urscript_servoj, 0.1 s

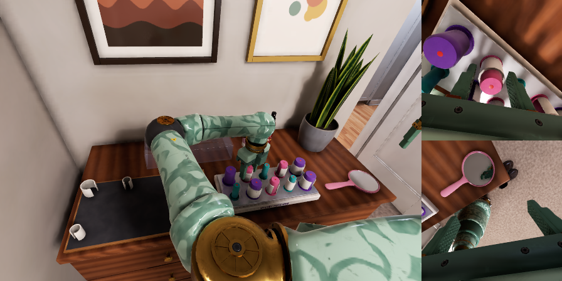R joints 100 55 -75 87 -142 140 159, 495 -355 250, 0 0 -100, 0 -100 0, 110. L joints 92 37 -96 101 117 -100 140, 465 159 74, 0 0 -100, 70 -71 -1, 49. Torso joints 388. Base. Camera -56 275 638, 77 4 -64, 10 -99 6
servoj([1.7452, 0.9571, -1.3173, 1.5255, -2.4715, 2.4427, 2.7822]) # right
rq_move(0) # right
servoj([1.6053, 0.6375, -1.6812, 1.7627, 2.0415, -1.7405, 2.4444]) # left
rq_move(141) # left
set_torso([0.388])
set_base([0.000, 0.000, 0.0000])

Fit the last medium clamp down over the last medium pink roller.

servoj([1.7461, 0.9583, -1.3172, 1.5275, -2.4714, 2.4436, 2.7826]) # right
servoj([1.6022, 0.6388, -1.6797, 1.7638, 2.0397, -1.7381, 2.4423]) # left
rq_move(135) # left
set_base([0.000, 0.000, 0.0001])
